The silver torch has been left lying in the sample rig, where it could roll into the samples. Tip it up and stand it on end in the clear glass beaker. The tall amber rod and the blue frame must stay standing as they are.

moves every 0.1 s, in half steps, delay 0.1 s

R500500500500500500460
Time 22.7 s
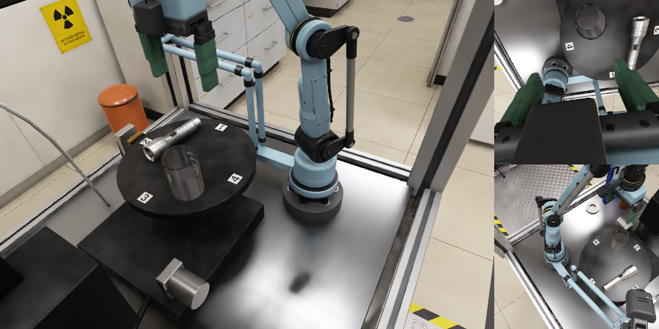C543 R474564370500600500416500555094

R495510512503500500500
R490528529504502498500
R482548552508504497500
R477564569513504498500
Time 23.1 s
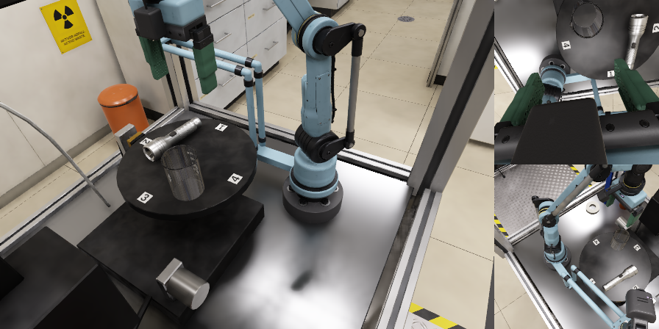C543 R472569375501600503417499556080

R474572579515504498500
R472574580515506498500
R472574580514506497500
R472574580515504498500
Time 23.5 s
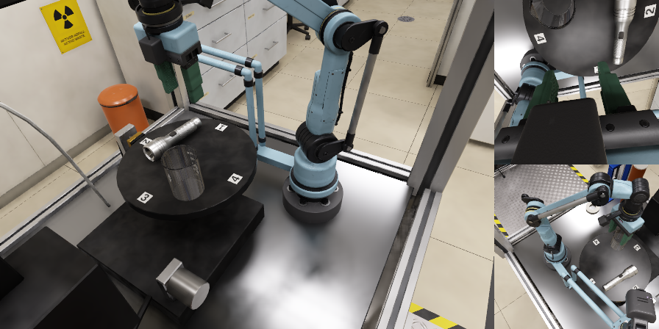C543 R467583391503599512419496558054

R472574580515504498500
R471574582515504498500
R471574582514506497500
R471572582515506495500
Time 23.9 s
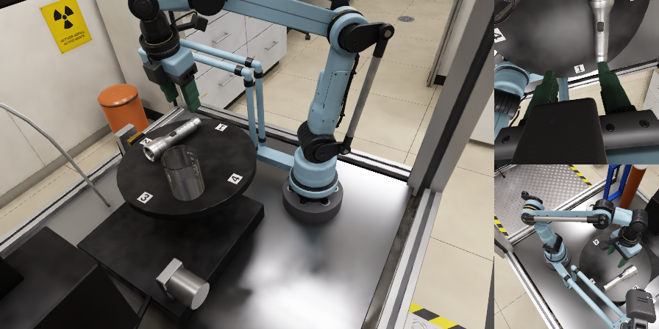C543 R462598407506598521421491560054

R475564572514504497500
R480552557513502498500
R487532534507502501500
hold
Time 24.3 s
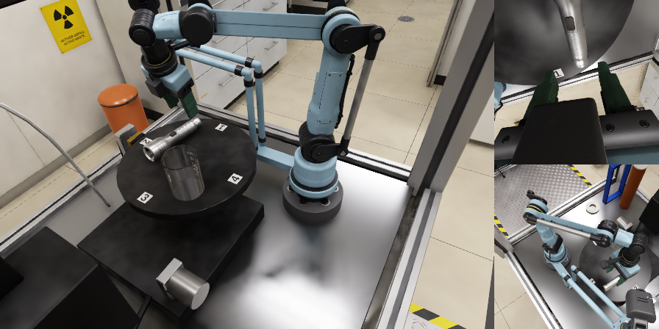C543 R458609418508596528422488561054

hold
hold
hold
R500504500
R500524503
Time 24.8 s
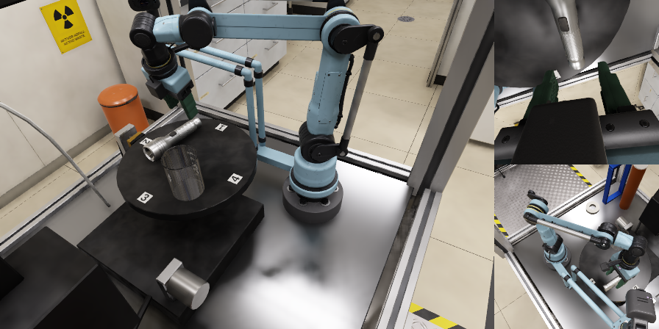C543 R457609419507596529422488561054

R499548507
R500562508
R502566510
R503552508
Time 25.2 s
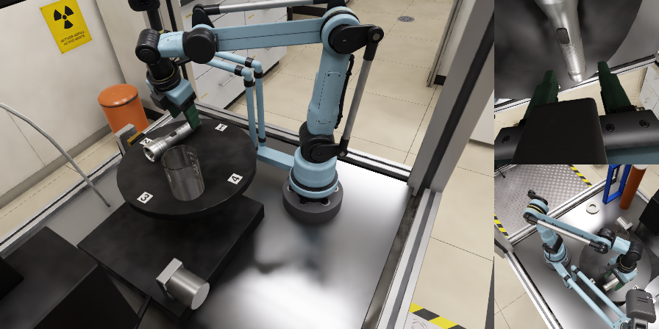C543 R458620420507596529422488561054

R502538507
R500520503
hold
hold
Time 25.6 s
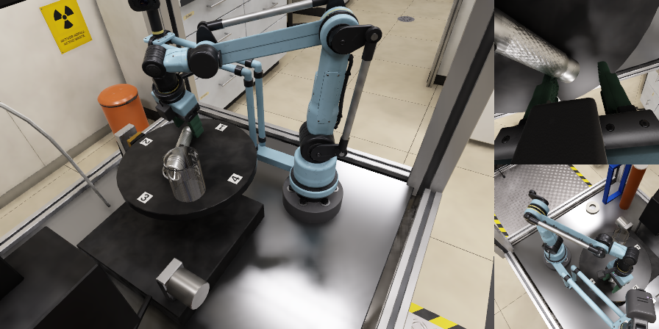C543 R458625421508596529422488562054

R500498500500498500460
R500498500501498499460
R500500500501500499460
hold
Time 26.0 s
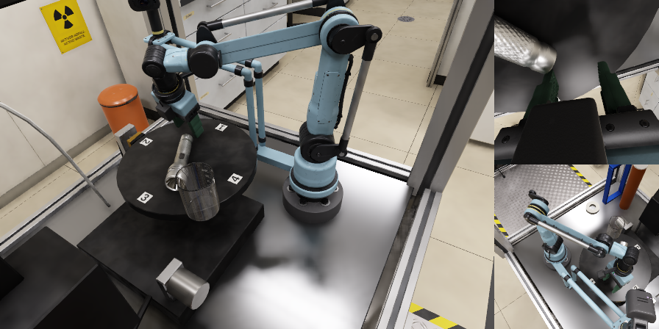C543 R458625421508595529422488561054

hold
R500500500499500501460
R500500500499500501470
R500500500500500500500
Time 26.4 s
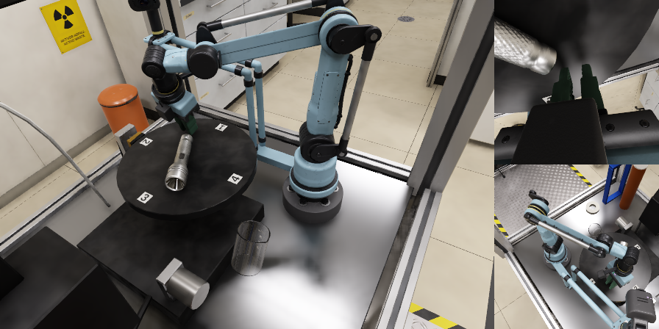C543 R458625421507596529422488561001

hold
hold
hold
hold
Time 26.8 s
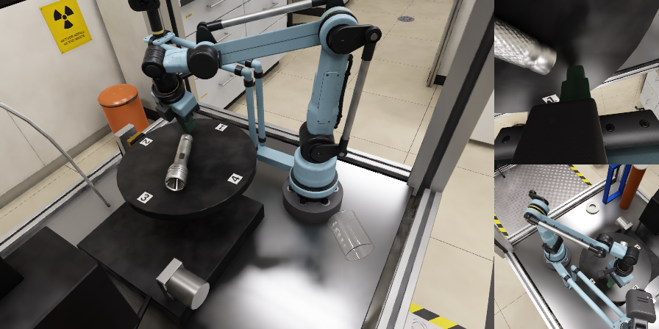C543 R458625421508595529422488561000

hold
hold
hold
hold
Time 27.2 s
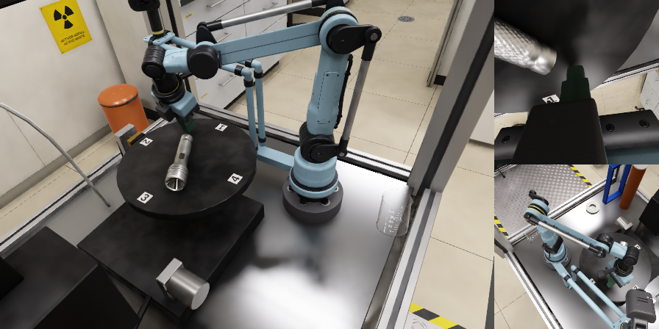C543 R458625421508595529422488561000

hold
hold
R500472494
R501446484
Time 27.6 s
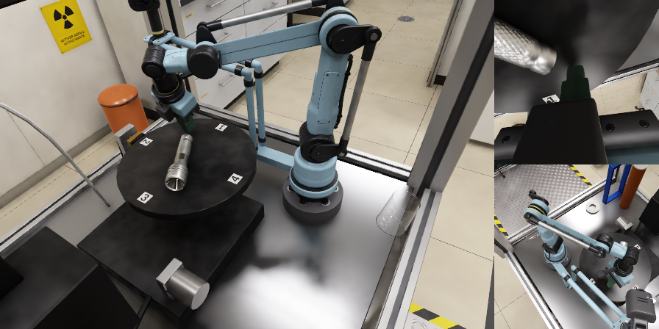C543 R458623421508595529422488561000

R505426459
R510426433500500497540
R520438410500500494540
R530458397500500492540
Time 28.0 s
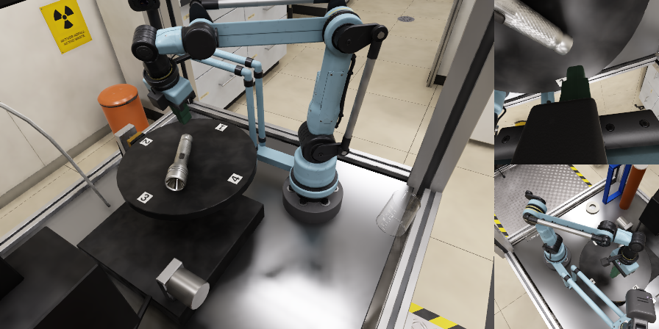C543 R460609409509595529422489561000

R539476389500500492540
R546486388501500493540
R554494392500502494540
R561498393498502493540
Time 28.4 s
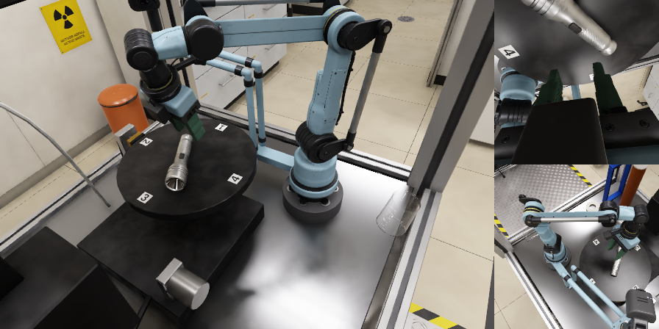C543 R468606388514594530421492561057

R568504400498502493537
R577508402498500493500
R583512410500500494500
R588514413500500494500
